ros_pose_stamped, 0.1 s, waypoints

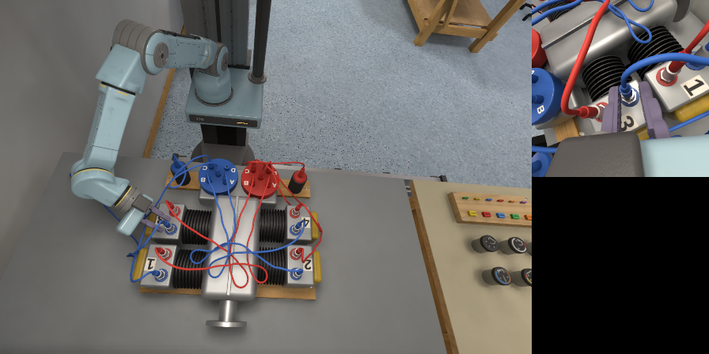R 692 -41 201, 28 76 -58, 94 -35 0, 21. Base. Camera 900 172 883, -47 7 -88, -3 99 10
pose: {position: {x: 0.6924, y: -0.0414, z: 0.2012}, orientation: {x: -0.729, y: -0.510, z: -0.377, w: 0.260}}
gripper: {position: 0.0214}
base: {forward: 0.0000, left: 0.0000, turn_left: 0.000}

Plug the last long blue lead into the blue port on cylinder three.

pose: {position: {x: 0.6927, y: -0.0408, z: 0.2003}, orientation: {x: -0.731, y: -0.511, z: -0.373, w: 0.258}}
base: {forward: 0.0000, left: 0.0005, turn_left: 0.000}
